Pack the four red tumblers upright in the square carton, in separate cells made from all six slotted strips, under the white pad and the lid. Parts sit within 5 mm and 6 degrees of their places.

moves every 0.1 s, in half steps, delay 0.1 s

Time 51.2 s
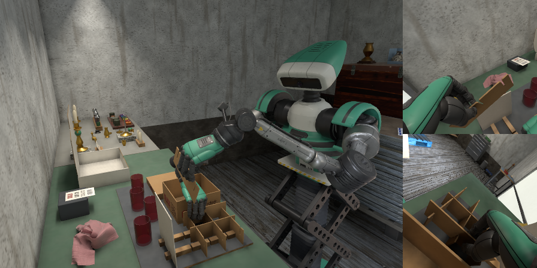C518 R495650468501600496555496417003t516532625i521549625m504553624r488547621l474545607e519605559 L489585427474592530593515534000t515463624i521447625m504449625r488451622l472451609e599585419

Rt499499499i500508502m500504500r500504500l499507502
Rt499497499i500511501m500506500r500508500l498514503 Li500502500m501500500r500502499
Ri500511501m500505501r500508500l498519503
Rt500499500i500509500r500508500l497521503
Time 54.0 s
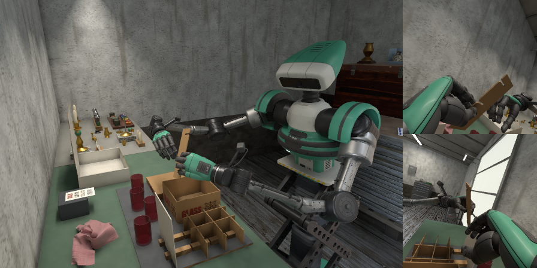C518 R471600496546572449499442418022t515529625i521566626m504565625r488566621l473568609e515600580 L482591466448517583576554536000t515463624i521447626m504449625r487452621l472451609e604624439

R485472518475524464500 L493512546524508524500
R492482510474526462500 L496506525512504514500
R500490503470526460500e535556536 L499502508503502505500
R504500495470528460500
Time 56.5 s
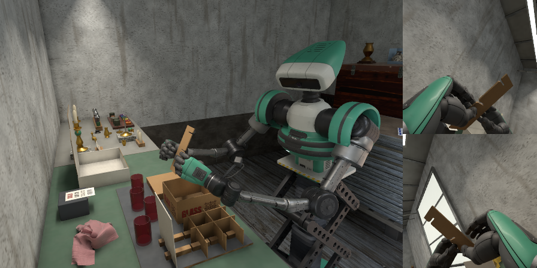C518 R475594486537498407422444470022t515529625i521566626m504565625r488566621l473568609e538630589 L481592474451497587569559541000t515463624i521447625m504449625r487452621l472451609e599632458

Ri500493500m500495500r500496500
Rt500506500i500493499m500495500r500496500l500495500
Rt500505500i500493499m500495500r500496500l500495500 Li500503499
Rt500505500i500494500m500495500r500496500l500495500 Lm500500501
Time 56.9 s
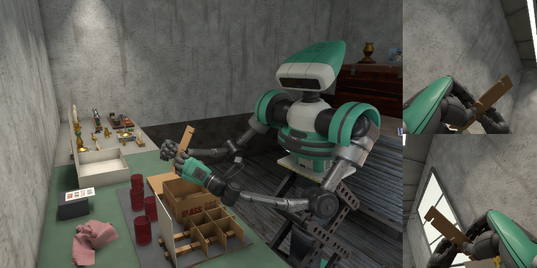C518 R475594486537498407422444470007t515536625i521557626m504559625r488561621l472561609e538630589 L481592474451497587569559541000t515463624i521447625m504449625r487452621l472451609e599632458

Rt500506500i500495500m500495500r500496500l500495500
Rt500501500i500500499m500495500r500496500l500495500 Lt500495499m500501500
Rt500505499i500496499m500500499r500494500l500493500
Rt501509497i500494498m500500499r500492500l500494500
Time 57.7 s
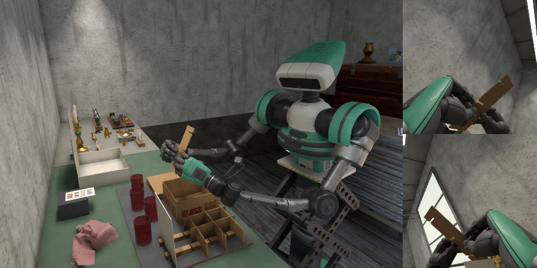C518 R475594487537498407422444470000t515540625i521554626m504553624r487550622l472550609e538630589 L481592474451497587569559541000t515463624i521447626m504449626r487452621l472451609e599632458

R500498500499498498500
hold
R500498500500500500500
Rt501512496i499492497m500499500r500498499 Lt499497499i500502499r501500500
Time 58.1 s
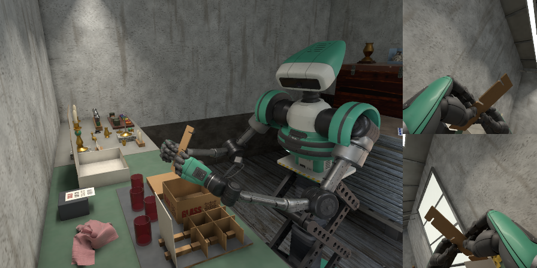C518 R475594487538498407422445470000t515540625i521554626m504553624r488550622l472550609e538630589 L481592474451497587569559541000t515463624i521447626m504449626r487452621l472451609e599632458

R503500500t500511496i499493497 Lt500499500i500501500r501500500
Rt500509497m500500501 Lt500501500i500499500m500499500r500499500
Ri499494498 Lt500501500i500499500m500498500r499499500l500498500
R500498500t500508497 Lt500502500i500498500m500497500r499498500l500497500
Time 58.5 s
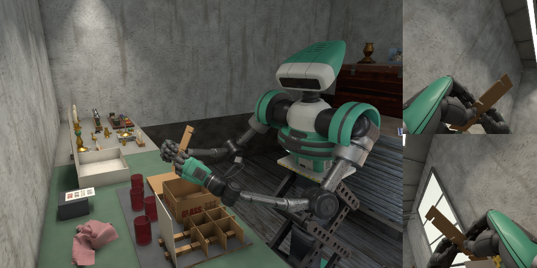C518 R475594487537498407422445470000t515539625i521554626m504553625r487550622l472550609e538630589 L481592474451497587569559541002t515464624i522446626m504448626r488452621l472451609e599632458

Rt500507498 Lt500503500i500497500m500497500r500497500l500496500
Ri500494498 Lt500506500i500493500m500493500r500492500l500494500
Ri500495498 Lt500504500m500492500r500489500l500488500
Rm500501500 Lt500501500l500491500
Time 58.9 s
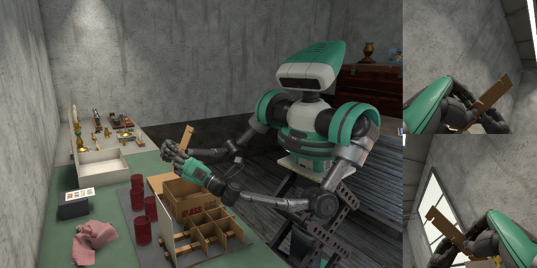C518 R475594487537498407422445470000t515539625i521554626m504553625r487549622l472550609e538630589 L481592474451497587569559541008t515467624i522442626m504444625r488448621l472447609e599632458

Rt500507498 Lr500494500l500493500
R500500503 L503500498l500497500
R495500511e495494511 L510500483e510498479
R494500519501498502500 L518498466496500498500e519494457
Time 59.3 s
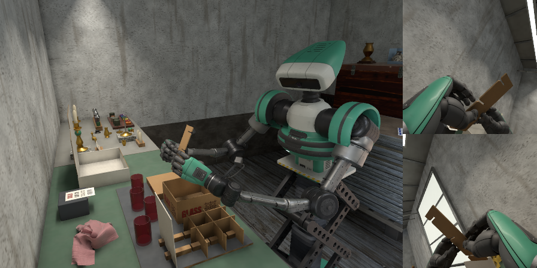C518 R475594487537498407422445470000t515539625i521554626m504554625r487550622l472550609e538630589 L482592473451497587569559541015t515468624i522438626m504438625r487438621l472436609e599632458

R496500512507494510500 L517494451485502493500e519480436
R501500502512488521500 L516488445472504488500e512462423
R508500487519482531500 L509482443459506483500e502444418
R514502478524478537500 L503480444452506480500
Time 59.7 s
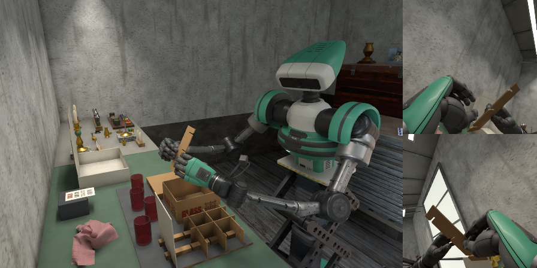C518 R475595489543508410430439462000t515539625i521554626m504554625r487550622l472550609e535627591 L485591463453513587574560530015t515468624i522438626m504438625r487438621l472436609e603627445

R514504475525478539500 L499482447451506478500
R516502477522480536500 L499482450452504477500
R517500476522480536500 L500482451454504479500
R518502473524478537500 L500480451454506479500
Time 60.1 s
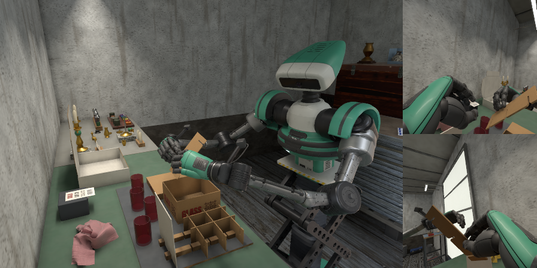C518 R478597484551535421456432441000t515539625i521554626m504554625r487550622l472550609e526619587 L485589452462550578584554506015t515468624i522438626m504438625r487438621l472436609e600612430

R518504470524478537500 L498480452454506479500
R522506468522478536500 L498482455452504480500
R525510466521480534500 L499484457452504480500
R526512464521482534500 L499484457455506480500
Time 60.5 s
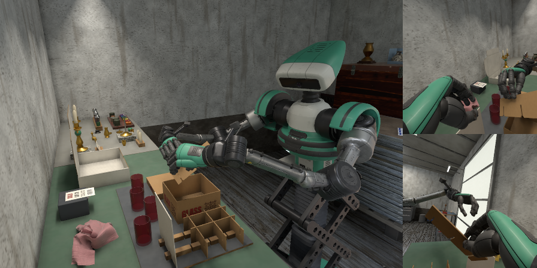C518 R482600478549561438485436425000t515539625i521554626m504554625r487550622l472550609e520610580 L485587441474579556591540485015t515468624i522438626m504438625r487438621l472436609e594594425

R528516463520482532500 L499484457455506480500
R529518461519482531500 L497484458454506479500
R529524458517484527500 L497484458454506479500
R532526458516484526500 L499486460455504480500
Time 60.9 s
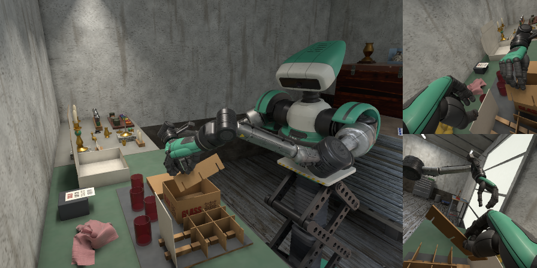C518 R488604470540580455510447416000t515539625i521554626m504554625r487550622l472550609e516603572 L485585430490596527594518471015t515468624i522438626m504438625r487438621l472436609e587577428

R534528457514486524500e496480466 L500490468460504484500
R536530453514488524500 L500492476470504489500
R539538448514486524500 L500494486484502494500
R544544440516484526500
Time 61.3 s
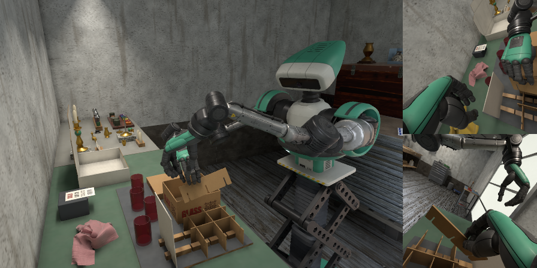C518 R495612461529590468528460412000t515539625i521554626m504554625r487549622l472550609e516599564 L485583423500600502594500466015t515468624i522438626m504438625r487438621l472436609e581564436

R546546436517486527500
R547546438517486527500
R546544441516486526500
R545544442514486527500
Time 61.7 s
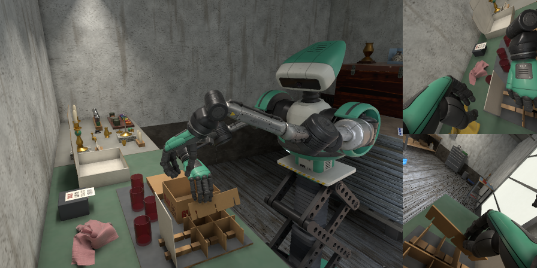C518 R502621450515597481542476413000t515539625i521554626m504554625r487549622l472550609e518596552 L485583422500600500594500466015t515468624i522438626m504438625r487438621l472436609e580562437

R539538451513488522500
R528528463509490516500
R515514482504494509500
hold
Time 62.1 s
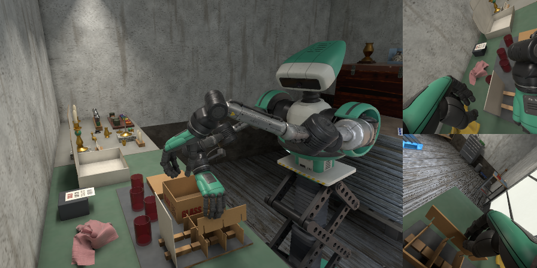C518 R510630439500600492554493416000t515539625i521554626m504554625r487549622l472550609e523593539 L485583422500600501594500466015t515468624i522438626m504438625r487438621l472436609e580562437

R500498500
hold
hold
R504506499500496507500
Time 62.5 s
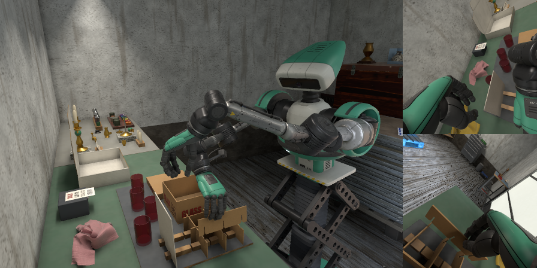C518 R510630439500600492554493416000t515539625i521554626m504554625r487549622l472550609e523593538 L485583423500600501594500466015t515468624i522438626m504438625r487438621l472436609e580562437

R506518498503492515500
R504532499e502502499
R502542499501498504500
R500542500
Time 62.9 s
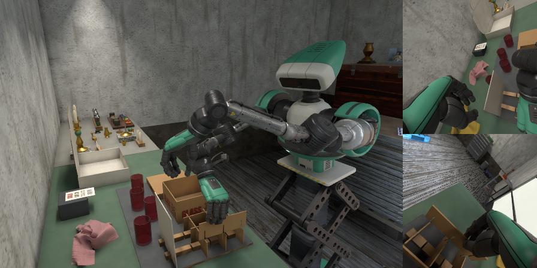C518 R511635439493600493557498418000t515539625i521554626m504554625r487549622l472550609e524593538 L485583423500600501594500466015t515468624i522438626m504438626r487438621l472436609e580562437

R500536500
R500528500
R500524500
R500526500502500496500
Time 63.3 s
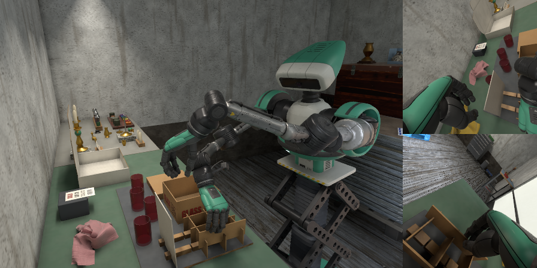C518 R511642438493599493557498418000t515539625i521554626m504554625r487550622l472550609e525597538 L485583423500600501594500466015t515468624i522438626m504438625r487438621l472436609e580562437

R497528500504500492500
R499526498
R500522500t500505499i500497499
Rt500502500i500499500r500499500
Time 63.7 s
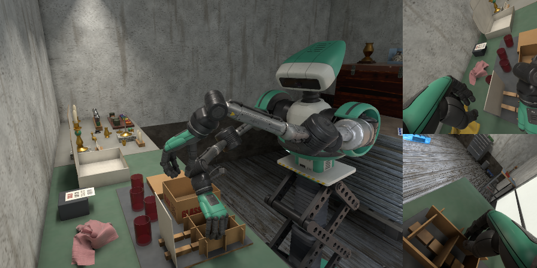C518 R510648438496600495557498418000t515539625i521554626m504554625r487549622l472550609e527598535 L485583423500600501594500466015t515468624i522438626m504438626r487438621l472436609e580562437

Rt500499500i500501500r500501500l500501500
Ri500501500m500502500r500502500l500502500
R500502500t500498500i500502500m500503500r500503500l500503500
Rt500497500i500503500m500504500r500503500l500503500
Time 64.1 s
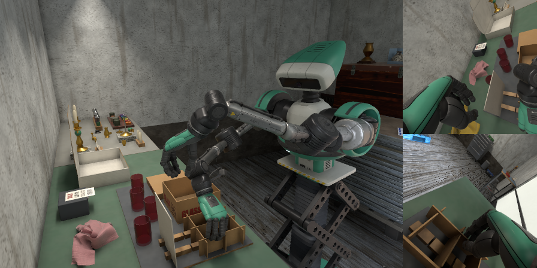C518 R510649438496600495557498418003t515537625i521555626m504555625r487551622l472551609e527598535 L485583423500600501594500466015t515468624i522438626m504438626r487438621l472436609e580562437

Rt500494499i500506499m500506500r500507500l499507500
Rm500504500r500508499l502507500
Rt500497499r500508500l501507500
Ri500501500l500506500
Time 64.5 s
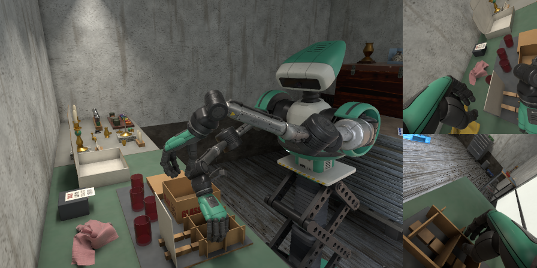C518 R510649438496600495557498418013t515533625i521560625m504561625r487557622l472557609e528598535 L485583423500600501594500466015t515468624i522438626m504438626r487438621l472436609e580562437

Rt500501500r500502500
hold
Rl500501500
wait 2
R500474500
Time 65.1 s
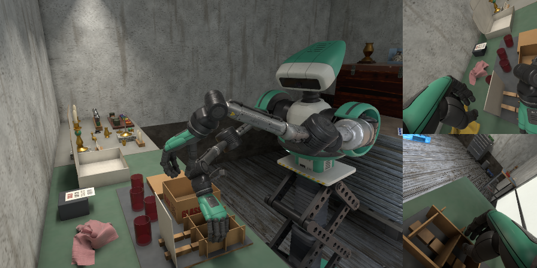C518 R510649438496600495557498418014t515533624i521561625m504561625r487562621l472563609e528598535 L485583423500600501594500466015t515468624i522438626m504438626r487438621l472436609e580562437

R498452504t500497500i500503500m500503500r500503500l500503500
R491456518502502499500t500491500i500508500m500509500r500509500l500509500
R484474533503504498500t500486500i500513500m500514500r500514500l500512500
R479488544502506496500t500483500i500516500m500516500r500514500l500513500
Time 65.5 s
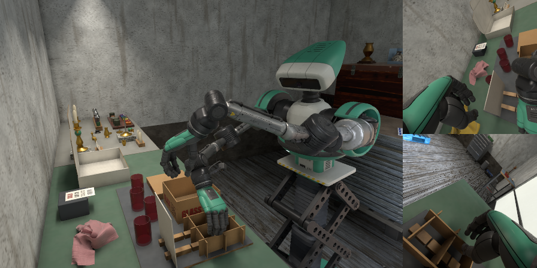C518 R510642440496600495557498418020t515530624i521564625m504564625r487565622l472567609e525596537 L485583423500600501594500466015t515468624i522438626m504438625r487438621l472436609e580562437

R477496548502506496500t500482500i500517500m500517500r500516500l500517500e476504546
R475500549505506497500t500482500i500518500m500517500r500516500l501515499e478502545
R475498549505506497500t500483500i500517500m500517500r500517500l501513497
R475500549505506497500r500512500l501508497
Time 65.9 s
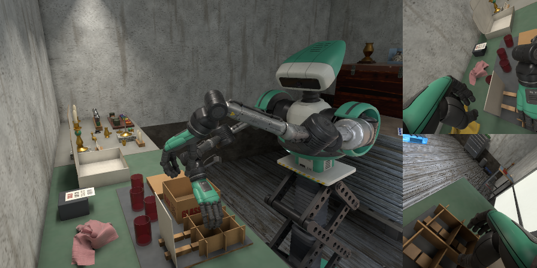C518 R505641450498600497553499415062t515508625i521586626m504586625r487585622l472588609e520597547 L485583423500600501594500466015t515468624i522438626m504438626r487438621l472436609e580562437

R476498546503506498500
R481500540
R486500529502502499500l500501500
R491500516502502499500
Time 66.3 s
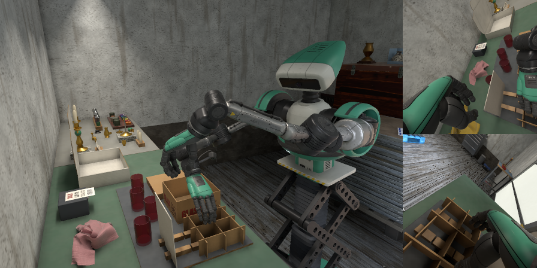C518 R500641460500600500549500413085t515497625i521596625m504597625r487597622l473595606e518599555 L485583423500600501594500466015t515468624i522438626m504438626r487438621l472436609e580563437

Rl499502499
hold
hold
R503508500
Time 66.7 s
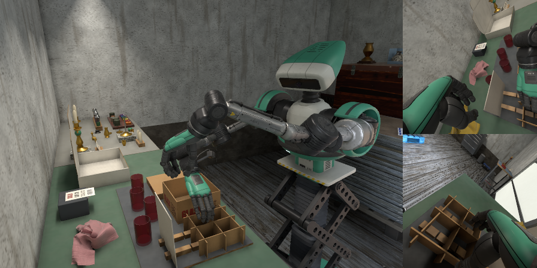C518 R499641462501600500549500413085t515497625i521597625m504597625r487597622l473596607e517599557 L485583423500600501594500466015t515468624i522438626m504438626r487438621l472436609e580563437

R503518500
R501528502
R503532500
R503532500
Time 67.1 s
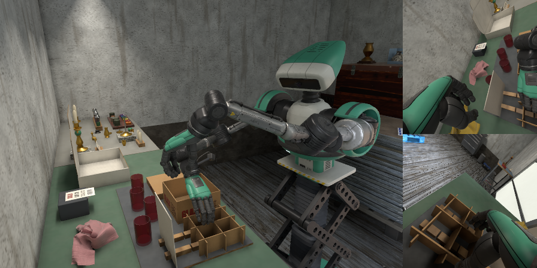C518 R499644462501600500549500413085t515497625i521597625m504597625r487597622l473595607e518601557 L485583423500600501594500466015t515468624i522438626m504438625r487438621l472436609e580563437

R500522500
R500512500
hold
hold
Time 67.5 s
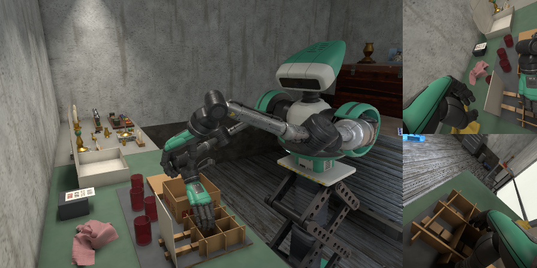C518 R500650462501600500549500413085t515497625i521597625m504597625r487597622l473595607e519603557 L485583423500600501594500466015t515468624i522438626m504438625r487438621l472436609e580563437

Rt500502500i500497500m500497500r500498500l500496502
Rt500508500i500492500m500491500r500492500l500494502
Rt500503500i499500500m500499500r500494500l500499501
Rt500505500i500498500m500499500r500494500l500499500
Rt500501500i500498500m500497500r500499500l500498500
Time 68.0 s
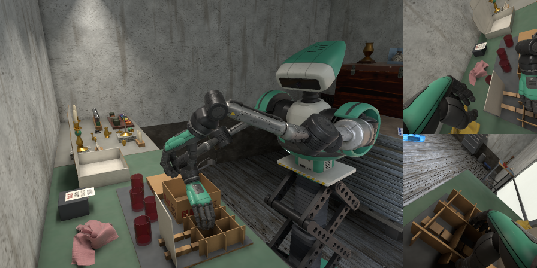C518 R500650462501600500549500413074t515502625i521592626m504591625r487591622l473590609e519603557 L485583423500600501594500466015t515468624i522438626m504438626r487438621l472436609e580563437

Rt500503500r500496500
Rt500503500i500496500m500495500
Rt500503500i500496500m500497500
Rt500501500i500499500m500499500r500497500l499501499
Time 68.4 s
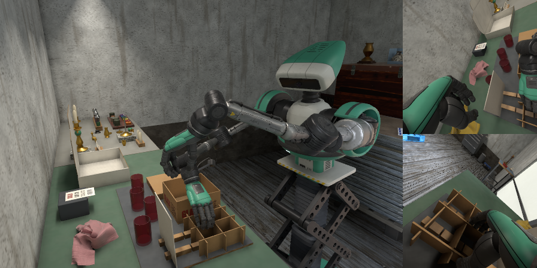C518 R500650462501600500549500413070t515504625i521589626m504588625r487587622l474585610e519603557 L485583423500600501594500466015t515468624i522438626m504438625r487438621l472436609e580563437

Rt500507500i500498500m500499500l499501499
Rt500513500i500495500m500497500r500499500l499502499
Rt501515500i500494500r500499500l499503498
Rt501515499i500492500m500495499r500498500l499503498
Rl499502498
hold
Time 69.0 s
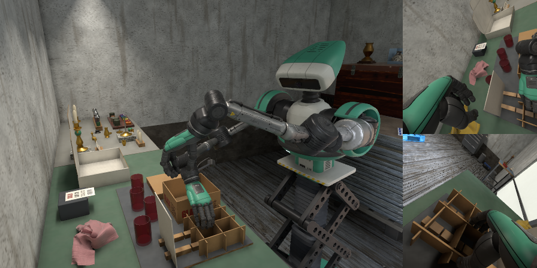C518 R500650462501600500549500413067t515506625i521588625m504588625r487587622l473582611e519603557 L485583423500600501594500466015t515468624i522438626m504438626r487438621l472436609e580563437

Rm501495500
Rt500514500i500493500
R501492502t500513500i500494500m500496500
R500486500t500512500
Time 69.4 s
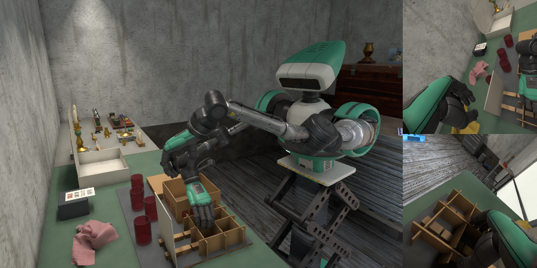C518 R500650462501600500549500413067t515506624i521588625m504587625r487587622l473584609e519603557 L485583423500600501594500466015t515468624i522438626m504438625r487438621l472436609e580563437

R500474500
R500458500t500513500r501498500
R501440502t500514499i499493500
R500424500e487464499
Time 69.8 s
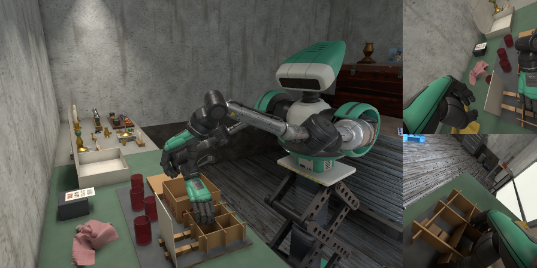C518 R500645462501600500549500413067t515506624i521588625m504587625r487587622l472584609e518601557 L485583423500600501594500466015t515468624i522438626m504438626r487438621l472436609e580563437

R500414500r500498500
R498414501t500513500i500493500m500495500
R497426509t500512500
R490438521t500511500i500494500m501496499
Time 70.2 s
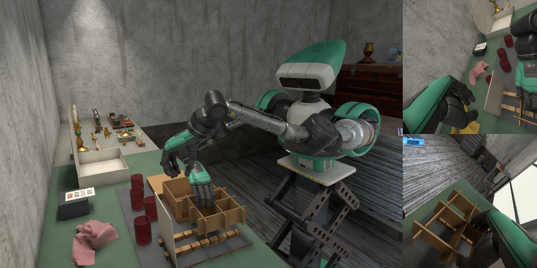C518 R499630462500600500549500413067t515506624i521588625m504587625r488587622l472584609e515594557 L485583423500600501594500466015t515468624i522438626m504438626r487438621l472436609e580562437

R480460541m501496499
R471480559i500495500
R464496571m500497500
R463502577e491502560
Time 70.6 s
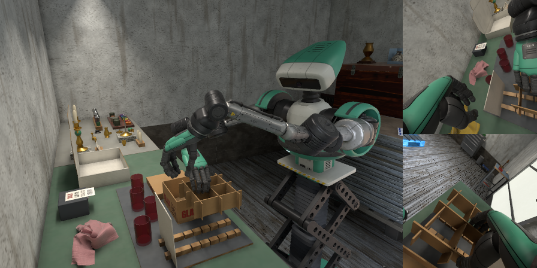C518 R495618470500600500549500413067t515506624i521588625m504587625r488586622l472584609e513591562 L485583423500600501594500466015t515468624i522438626m504438626r487438621l472436609e580562437

R462504578e493500561
R462504578i500494500m500496500e496502557
R463504577t500512500e501502553
R462504578e501502550
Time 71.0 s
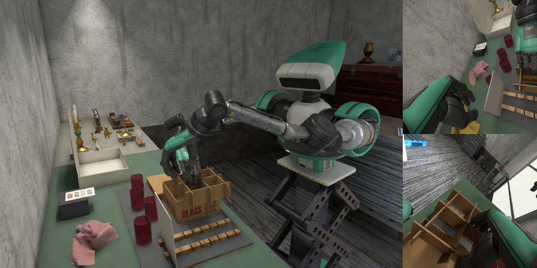C518 R487619487500600500549500413067t515506624i521588625m504587625r488586622l472584609e512592575 L485583423500600501594500466015t515468624i522438626m504438626r487438621l472436609e580563437

R462504578e503498549
R463506577
R469502563
R479502546
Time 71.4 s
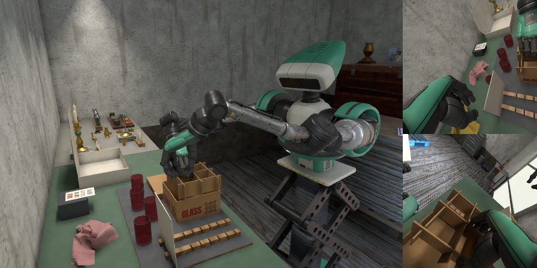C518 R479620503501600500549500413067t515506624i521588625m504587625r488586622l472584609e513592586 L485583423500600501594500466015t515468624i522438626m504438626r487438621l472436609e580563437

R490500524
hold
R500500500
hold
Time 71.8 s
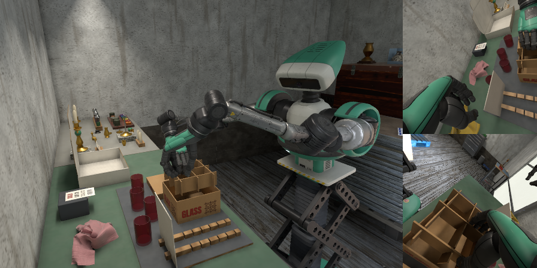C518 R476621510501600501549500413067t515506624i521588625m504587625r488586622l472584609e513592590 L485583423500600501594500466015t515468624i522438626m504438625r487438621l472436609e580563437

hold
R500500500497500500500
R500502500496500501500
R500504500494500502500
R500504500492500503500
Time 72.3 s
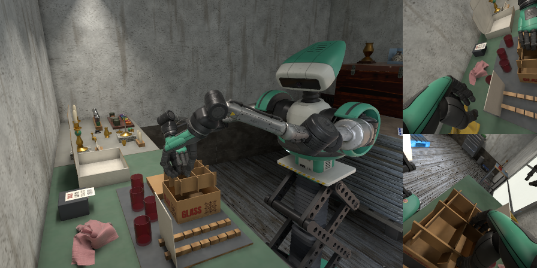C518 R476621510501600499549499413067t515506624i521588625m504587625r488586622l472584609e514592590 L485583423500600501594500466015t515468624i522438626m504438626r487438621l472436609e580563437

R501508502491502504500
R502514503492500503500
R503512508494500502500
R504510509
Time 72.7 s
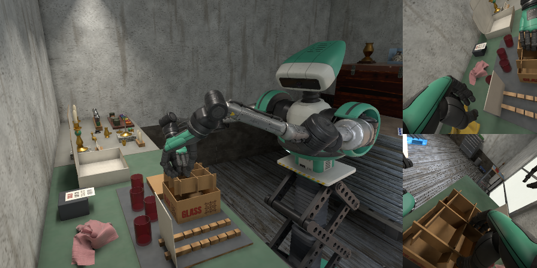C518 R476623510498600493548495413067t515506624i521588625m504587625r488586622l472584609e515594593 L485583423500600501594500466015t515468624i522438626m504438626r487438621l472436609e580563437

R505504511
R506502513
R503502508503500498500
R499502498508500497500
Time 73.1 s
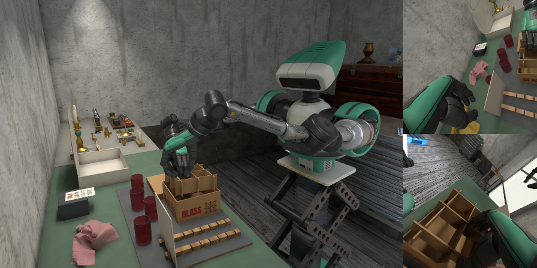C518 R477624512498600492548494413067t515506624i521588625m504587625r488586622l472584609e516595597 L485583423500600501594500466015t515468624i522438626m504438625r487438621l472436609e580562437

R498502494510500498500
R498504494509500496500
R499506496506500498500
R499506496
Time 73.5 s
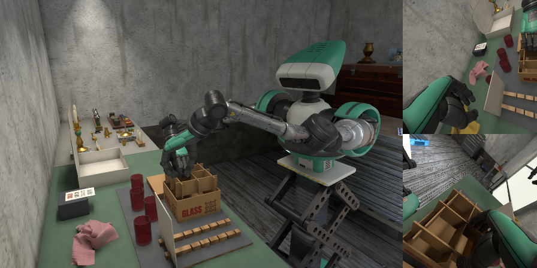C518 R477625512501600498548498412067t515506624i521588625m504587625r488586622l472584609e515594593 L485583423500600501594500466015t515468624i522438626m504438626r487438621l472436609e580563437

R500504497502500499500
hold
hold
hold
